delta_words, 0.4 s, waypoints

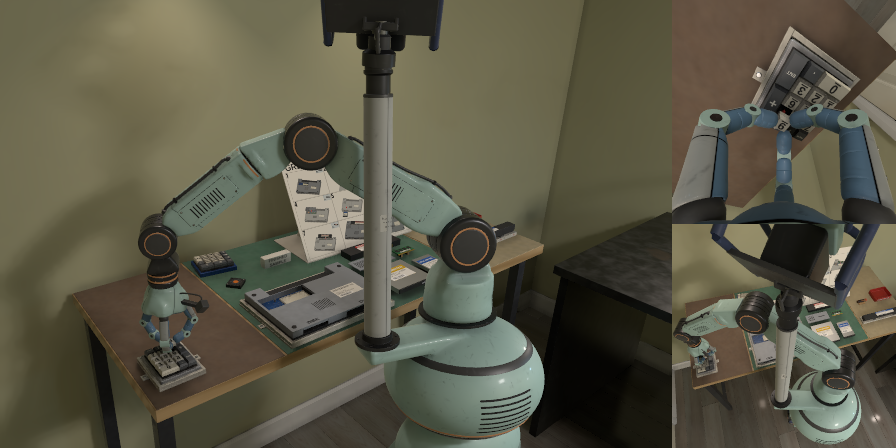R -334 719 1018, 0 100 0, -78 0 -63, 16, tips 0 -16 133, 14 8 133, -15 9 133. Base. Camera 1617, 1 39 92, 100 -3 0

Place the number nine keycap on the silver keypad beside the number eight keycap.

R down 9 near 2 ccw 1 close 15t500501499i495499498m504498498 B500500500
